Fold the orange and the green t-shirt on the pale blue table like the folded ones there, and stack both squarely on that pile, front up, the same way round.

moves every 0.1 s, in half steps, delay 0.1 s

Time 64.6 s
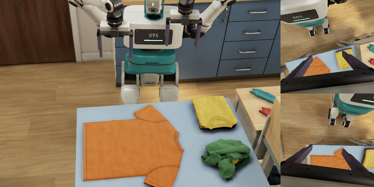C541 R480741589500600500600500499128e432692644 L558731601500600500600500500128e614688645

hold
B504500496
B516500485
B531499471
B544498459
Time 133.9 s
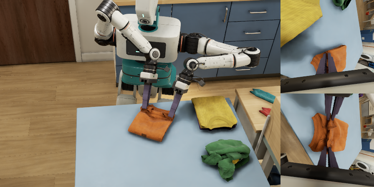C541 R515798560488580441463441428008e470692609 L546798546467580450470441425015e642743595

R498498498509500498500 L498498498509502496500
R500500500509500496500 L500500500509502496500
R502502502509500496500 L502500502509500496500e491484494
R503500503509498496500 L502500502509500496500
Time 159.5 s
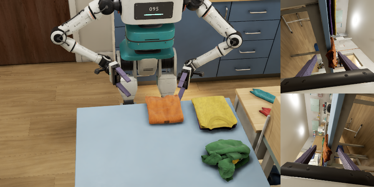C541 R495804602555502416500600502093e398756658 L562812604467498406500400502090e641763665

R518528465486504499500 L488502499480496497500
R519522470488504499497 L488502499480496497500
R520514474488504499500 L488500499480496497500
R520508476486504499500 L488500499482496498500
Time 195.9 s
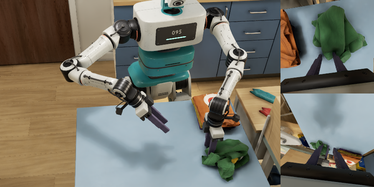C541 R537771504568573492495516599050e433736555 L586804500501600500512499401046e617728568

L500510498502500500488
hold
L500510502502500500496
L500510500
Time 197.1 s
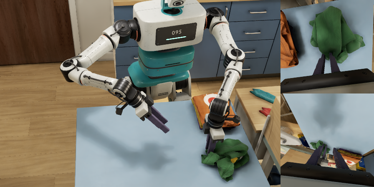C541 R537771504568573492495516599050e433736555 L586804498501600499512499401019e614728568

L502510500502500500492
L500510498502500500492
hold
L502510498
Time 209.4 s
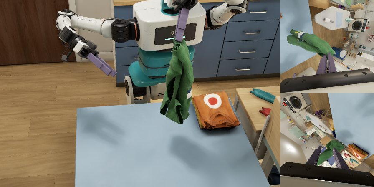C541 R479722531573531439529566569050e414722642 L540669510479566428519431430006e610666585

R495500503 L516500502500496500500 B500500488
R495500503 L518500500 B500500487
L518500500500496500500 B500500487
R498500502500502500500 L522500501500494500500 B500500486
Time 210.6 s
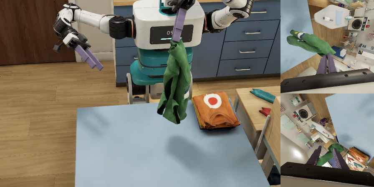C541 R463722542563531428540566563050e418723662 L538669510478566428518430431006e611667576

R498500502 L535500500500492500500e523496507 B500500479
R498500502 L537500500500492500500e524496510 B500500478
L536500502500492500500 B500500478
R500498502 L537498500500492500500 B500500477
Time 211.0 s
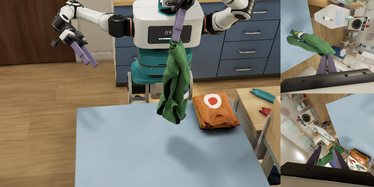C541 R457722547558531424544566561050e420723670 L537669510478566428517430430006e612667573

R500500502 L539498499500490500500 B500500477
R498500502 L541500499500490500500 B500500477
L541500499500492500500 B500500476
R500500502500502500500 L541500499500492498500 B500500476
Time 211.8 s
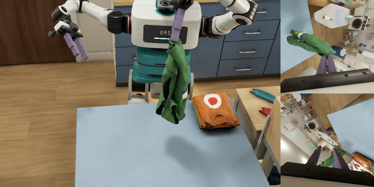C541 R444722561545531416553566553050e427723688 L536669510478566428517430430006e613668564

L543500500500490500500e527498508 B500500475
L543500500500490500500e529496509 B500500475
L543500500502490500500 B500500476
L546500498502490498500 B500500476
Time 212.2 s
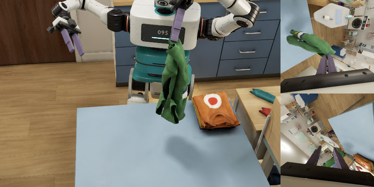C541 R438721569539531413557566549050e431723697 L536669510477566428517430430006e613668560

L546500498500490498500 B500500476
L543500500498490500500 B500500476
L543498500500490500500 B500500476
L541498499500490500500 B500500476
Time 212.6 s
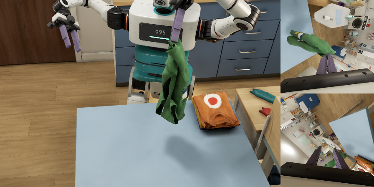C541 R433722577532531410561566544050e436723705 L536669510477566428517430430006e612668555

R500500498 L541500499500490500500 B500500477
L541500499500490500500 B500500478
R500500498 L541500499500490500500 B500500478
R500500498 L541500499500490498500 B500500478
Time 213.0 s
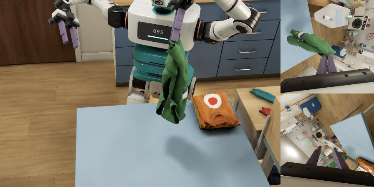C541 R429721584526531408564566540050e440723712 L536669510477566428517430430006e611669551

R500500498500498500500 L539500499500492498500 B500500479
L537500500500492500500e524502510 B500500480
R500500498 L537500500500492500500e526500510 B500500481
R502500498 L537500500500492500500 B500500481
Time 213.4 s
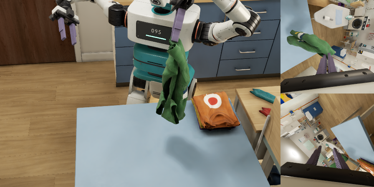C541 R426722591520531407566566536050e445723718 L537669510478566428517430430006e610670547

R503500497 L535500500500492500500 B500500481
L533500499500492500500 B500500482
R500500498 L533498499500492500500 B500500484
R501500496500498500500 L533500499500492500500 B500500484
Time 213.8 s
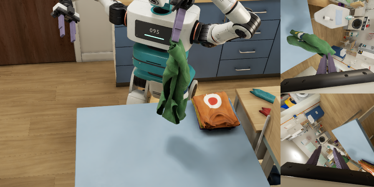C541 R424721597515531406568566532050e449723723 L537669510478566428517430430006e610670544

L531500501500492500500 B500500485
R500500498 L527500500500494498500e518498510 B500500486
R501500496 L527500500500494498500e522496513 B500500487
L527498500500494500500e521498509 B500500488
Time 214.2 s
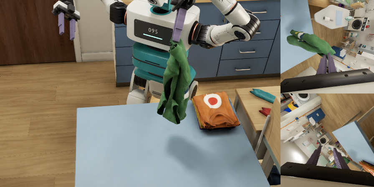C541 R422722602511531406569566530050e452723727 L538669510479566428518430430006e609671542

R501500496 L525498500500494500500e519498508 B500500489
R501500496500498500500 L521502499e517498508 B500500490
L518500500500496500500e517500508 B500500491
R500500498 L518500500500496500500e513498507 B500500492
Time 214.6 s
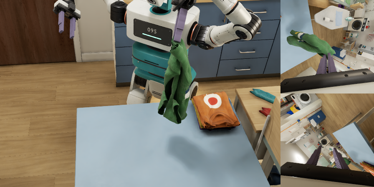C541 R421721605509531405570566528050e454723730 L539669510479566428518430430006e610670542

R501500496 L516500500500496500500e511498505 B500500492
R503500495 L515500499500496500500e509500504 B500500494
R501500496500498500500 L512500501500496500500e509500504 B500500495
R501500496 L512500501 B500500496
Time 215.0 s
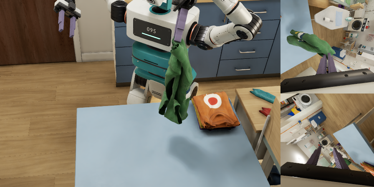C541 R421721607507531405570566526050e456722731 L539669510479566428519430431006e610670541

R501500496 L510498500500498500500
R501500494 L508500500 B500500499
R501500494 L506500499500498500500
R500500498500498500500
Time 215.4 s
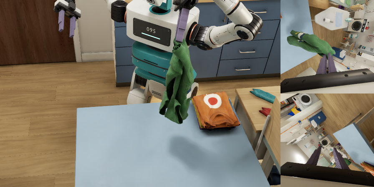C541 R421721607507531405570566526050e455722732 L541669510480566428519430431006e611670541

R500500500 L502498500
R500500498
hold
hold
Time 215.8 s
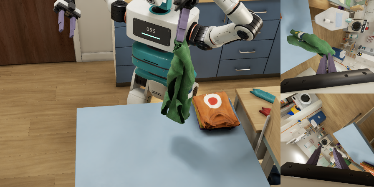C541 R421721607508531405570566527050e455722731 L541669510480566428520430431006e611670541

hold
hold
hold
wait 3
L515506497503490507500
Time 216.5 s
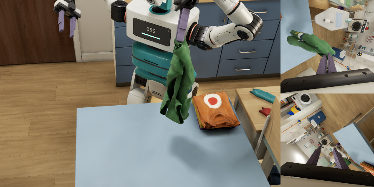C541 R421721607508531405570566527050e455722731 L541669510480566428520430431006e611670541

L530510495505482513500e527506508
L537512492507478516500e532506511
L537512492507478516500e529508509
L534512494507478516500e527510506
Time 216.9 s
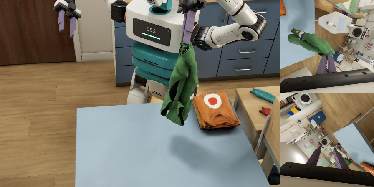C541 R421721607508531405570566527050e455722731 L548671509483567428535436432006e615671542

L534512494507478516500e527510508
L534512494505478515500e525510508
L532512493505478515500e523510507
L530514495507478516500e521508507
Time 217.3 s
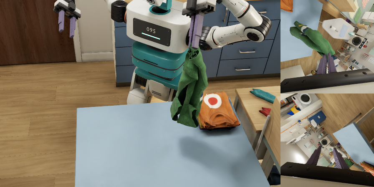C541 R421721607508531405570566527050e455722731 L555674507487568428554444437006e621674544

L528514494507478516500e521508509
L528512494507478516500e521508509
L528512494507478516500e519510506
L526514494507478516500e517508506
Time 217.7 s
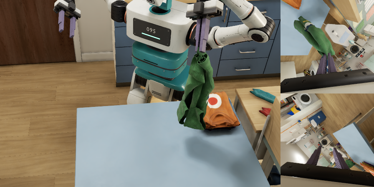C541 R421721607508531405570566527050e455722731 L561677506490570430570455445006e626676546

L524514495507478516500e517508508
L524512495504476517500e515510506
L524512495504474517500e515510506
L524514495504474517500e517510506
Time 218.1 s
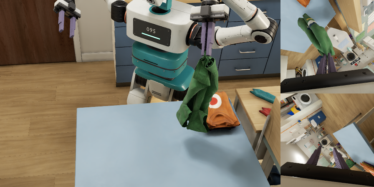C541 R421721607508531405570566527050e455722731 L567680505493572431584467457006e630678547

L526512496504476517500e517512506
L526512494504476519500e517512506
L524512493504476519500e517512508
L524512495504476517500e515510507
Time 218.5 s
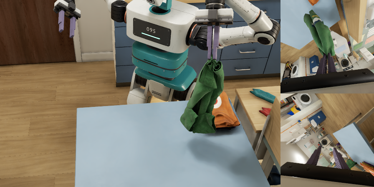C541 R421721607508531405570566527050e455722731 L572683503496573432595481474006e633680549

L524512495504476517500e513510507
L522512495504474517500e513510505
L522514495504474517500e513510505
L519514496504476519500e513510505
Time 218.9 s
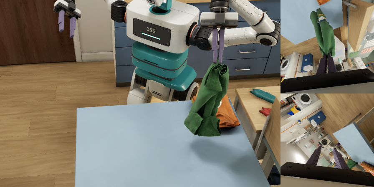C541 R421721607508531405570566527050e455722731 L577685502498575434600495492006e636682550

L517514496502476519500e513512505
L517514496504476517500e509510504
L515514497504476517500e509510504
L511516496504474517500
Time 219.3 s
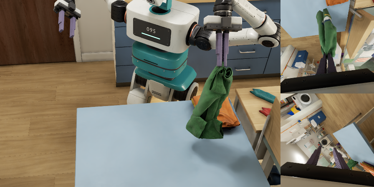C541 R421721607508531405570566527050e455722731 L582689501500577436599510511006e639685551

L509518498504474519500
L506520499504476519500
L504520499502478517500
L502512500502486509500
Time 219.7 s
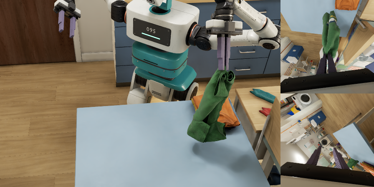C541 R421721607508531405570566527050e455722731 L583693501500578438593523529006e640687551

hold
hold
hold
hold
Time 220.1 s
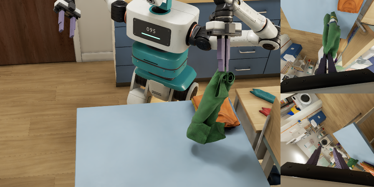C541 R421721607508531405570566527050e455722731 L583694501501579438591525533006e640688551

hold
hold
L500500500500500502500
hold
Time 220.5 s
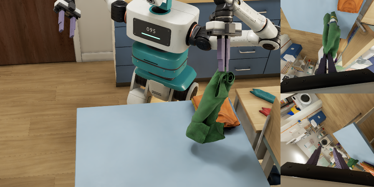C541 R421721607508531405570566527050e455722731 L583694501501579438591525533006e640688551

hold
hold
hold
hold
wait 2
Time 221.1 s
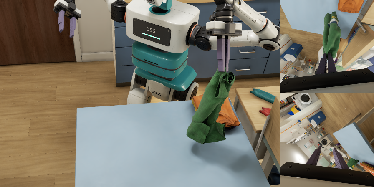C541 R421721607508531405570566527050e455722731 L583694501501579438591526533006e641688551

hold
hold
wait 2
L508500502500492508500
L516500502500484518500
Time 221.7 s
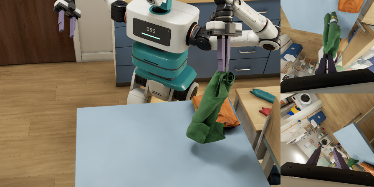C541 R421721607508531405570566527050e455722731 L584694501500579438590526534006e641688551

L518500502500480525500e516516510
L518502504500480525500e516516512
L513502505501480523500
L512504503501480523500
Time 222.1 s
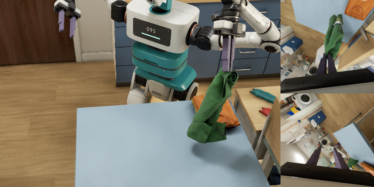C541 R421721607508531405570566527050e455722731 L587694502496578438578541547006e644692553

L510504500499480522500
L508504502499480522500
L506504501501480523500
L506504501501480523500
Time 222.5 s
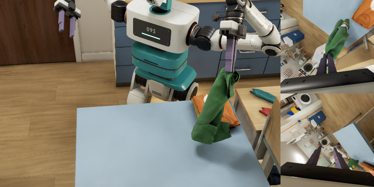C541 R421721607508531405570566527050e455722731 L589695502492577437562554557006e646697553

L505504503501480523500
L505506505501482521500
L503510505503488513500
L499512504503496505500
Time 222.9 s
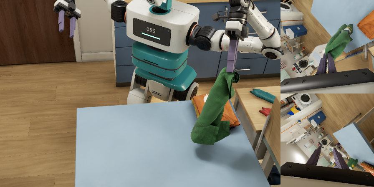C541 R421721607508531405570566527050e455722731 L591697503488576436544562565006e648701553

L497518503504500501500
L499522504506500501500
L499524504506500501500
L497524503504500501500
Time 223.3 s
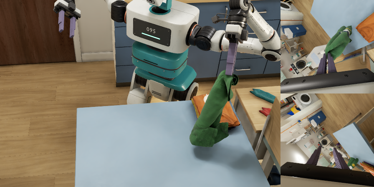C541 R421721607508531405570566527050e455722731 L590701504488578439542560568006e648704553

L495520503504500501500
L493516503506500501500
L487514503506500499500
L479512501507498497500
